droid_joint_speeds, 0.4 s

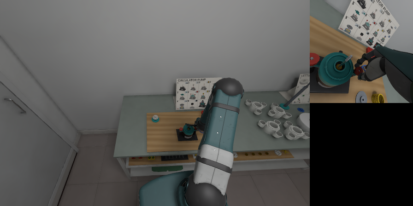R joints 32 57 114 -28 0, 498 -257 872, -1 0 -100, 85 -53 -1, 2, tips 2 35 124, 28 57 125, 5 45 77. Torso joints 787. Camera 18 159 1739, 67 -12 -73, -18 -98 0

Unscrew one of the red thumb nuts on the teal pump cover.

[0.00, 0.00, 0.00, 0.00, 0.00, 0.86, 0.003, -0.036, 0.002, -0.008, 0.036, 0.004, 0.000, 0.000, 0.000, 0.000]
